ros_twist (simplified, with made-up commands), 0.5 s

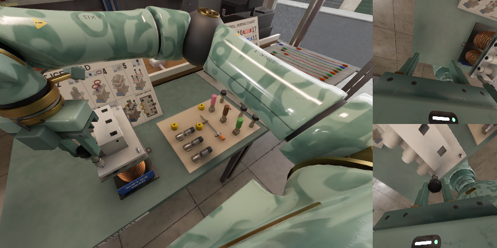R 394 55 252, 0 0 -100, -51 -86 0, 30. L 467 276 270, 2 0 -100, 1 -100 0, 75. Base. Camera 149 -42 519, 54 -35 -76, -54 -84 0

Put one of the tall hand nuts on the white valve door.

right_twist: {linear: {x: 0.000, y: 0.000, z: -0.011}, angular: {x: 0.01, y: -0.01, z: 0.00}}
right_gripper: {position: 0.000}
left_twist: {linear: {x: 0.000, y: 0.000, z: 0.000}, angular: {x: 0.00, y: 0.00, z: 0.00}}
left_gripper: {position: 0.075}
cmd_vel: {linear: {x: 0.000, y: 0.000}, angular: {z: 0.000}}
